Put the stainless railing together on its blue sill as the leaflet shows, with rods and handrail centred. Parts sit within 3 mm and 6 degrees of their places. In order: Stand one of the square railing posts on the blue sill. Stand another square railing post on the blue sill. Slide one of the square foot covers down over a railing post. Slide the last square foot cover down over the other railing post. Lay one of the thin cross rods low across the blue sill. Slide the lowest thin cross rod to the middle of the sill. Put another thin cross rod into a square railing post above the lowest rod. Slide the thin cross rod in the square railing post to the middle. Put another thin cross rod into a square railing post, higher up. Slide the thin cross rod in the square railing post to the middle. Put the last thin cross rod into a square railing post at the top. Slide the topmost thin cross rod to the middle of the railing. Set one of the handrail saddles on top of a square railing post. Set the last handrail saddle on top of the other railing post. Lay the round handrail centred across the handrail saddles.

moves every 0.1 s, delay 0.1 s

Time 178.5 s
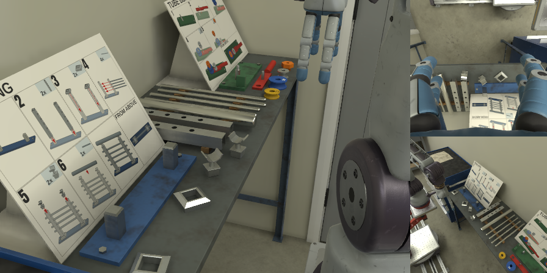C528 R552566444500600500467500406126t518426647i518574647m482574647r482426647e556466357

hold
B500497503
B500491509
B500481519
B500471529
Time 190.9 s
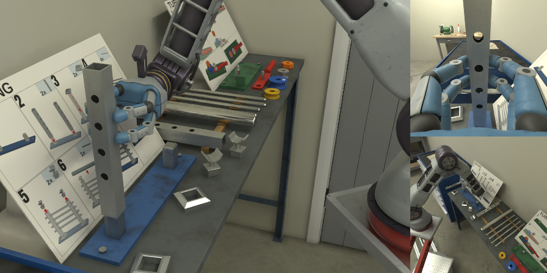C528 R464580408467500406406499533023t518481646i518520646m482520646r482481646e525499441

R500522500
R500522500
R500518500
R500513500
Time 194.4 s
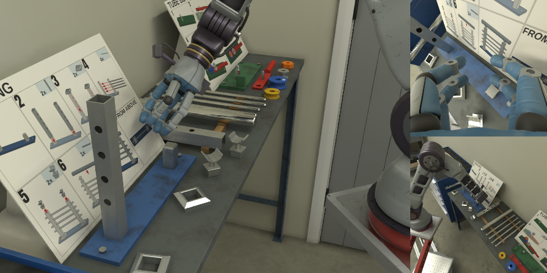C528 R476603459448572453466533588036t518474646i518526646m482526647r482474647e549485445

R506509534511517478500
R506509534511517477500
R506509534511518477500
R506510533511517478500
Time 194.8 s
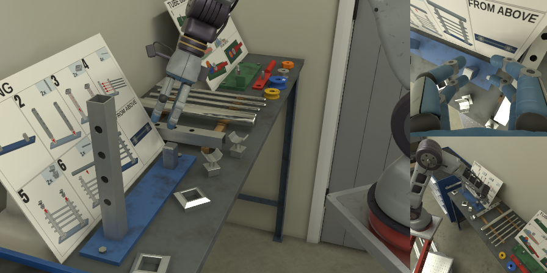C528 R480607474465591476498525597037t518474646i518526646m482526647r482474647e548484442

R506510533511517478500
R505510530510515480500
R504507524508512484500
R503505515505508489500
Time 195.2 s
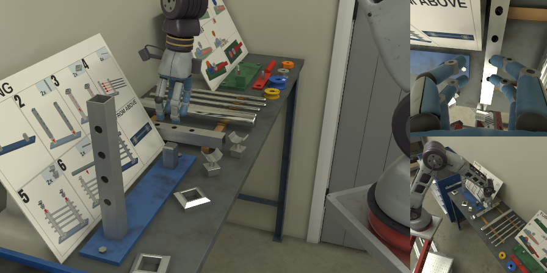C528 R483611488490599495526507596037t518474646i518526646m482526647r482474647e542488443

hold
R501502501501501498500
hold
R500501500
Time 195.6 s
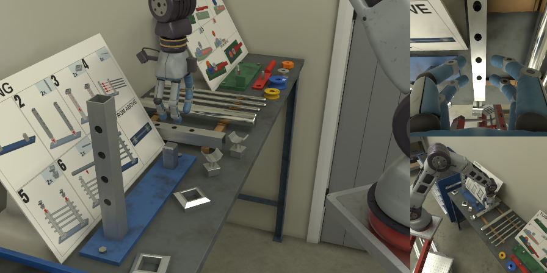C528 R484612492499600500534500594037t518474646i518526646m482526647r482474647e539490444

hold
R500500500
R500504500
R500513500500500499500
R500520500
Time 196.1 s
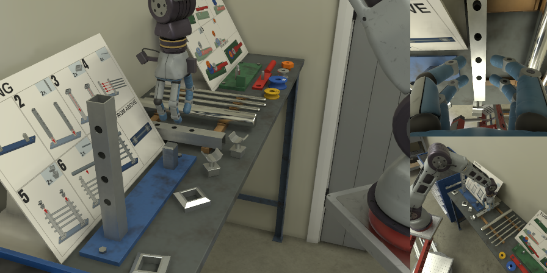C528 R484612492500600500534500594037t518474646i518526646m482526647r482474647e539490444

R500521500
R501518500
R501515500
R500511500
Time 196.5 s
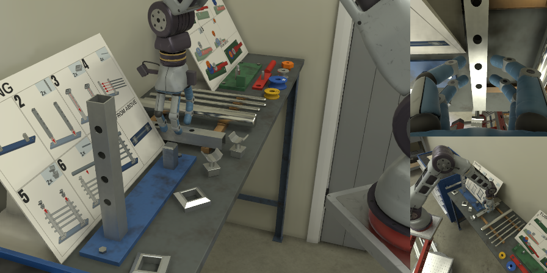C528 R484620492501600500534500594037t518474646i518526646m482526647r482474647e535494447

hold
hold
hold
Rt500503501i500498501m500496500r500504500
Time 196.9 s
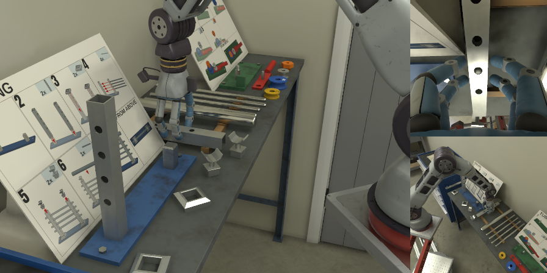C528 R484623492500600500534500594037t518474646i518526646m482526647r482474647e534495448

Rt500504501i500496501m500494500r500506500
Rt500505500i500496500
Rt500506500i500494500m500494500r500506500
Rt500502500i500494500m500499500r500501500
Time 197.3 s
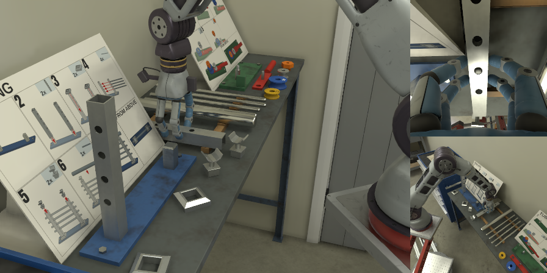C528 R484623492500600500534500594029t518478647i518523647m482522647r482478647e534495448

Rr500500499
Rt500512496i500485495m500483494r500517494
Rt500523490i500471486m500468485r500533485
Rt500531484i500460477m500458476r500543476
Ri500461477m500459476
R500492501
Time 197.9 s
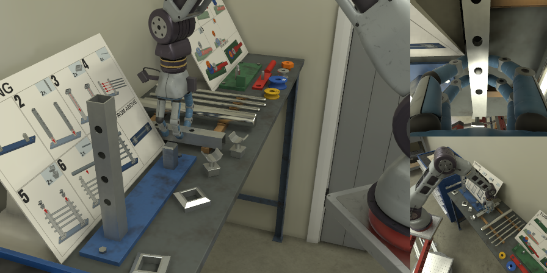C528 R484623492500600500534500594024t518480647i518520647m482520647r482480647e534495448

R500479501
R505464506498496505500
R513455514494490512500
R520453520491486518500
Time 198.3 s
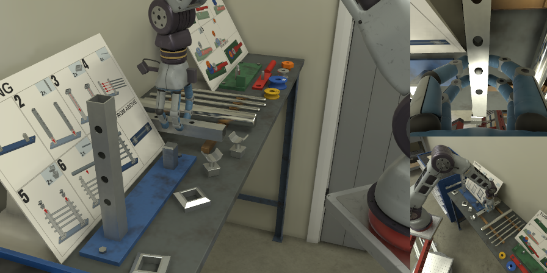C528 R484616493498600499532501595023t518481646i518520647m482520647r482480646e538492446

R521456518489483522500
R518460511489482523500
R514464503489482524500
R510468494489482524500
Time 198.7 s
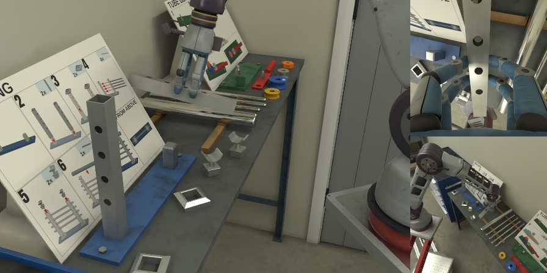C528 R492598498473595482507520598023t518481646i518520647m482520647r482481646e554485448

R506472487488482524500
R502478481488481524500
R498483477488481524500
R496488474488481523500
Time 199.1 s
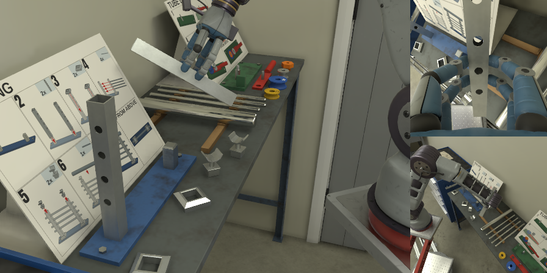C528 R493587493451577459473532591023t518481646i518520647m482520647r482481646e561484452

R493492472488481523500
R492495472488482523500
R491497472488482524500
R490500474488481524500
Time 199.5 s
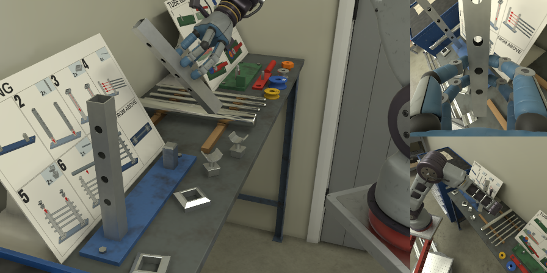C528 R491582481444551435440530574023t518481646i518520647m482520647r482481646e559489459

R489503475488481523500
R489504477488481523500
R490504478488482523500
R491507483489484520500
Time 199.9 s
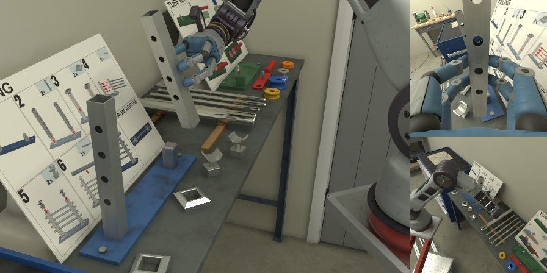C528 R486581470453521415415516551023t518481646i518520647m482520647r482481646e549501468

R493510488492488515500
R496511493495493509500
Rt500528486i500460476r500540477
hold
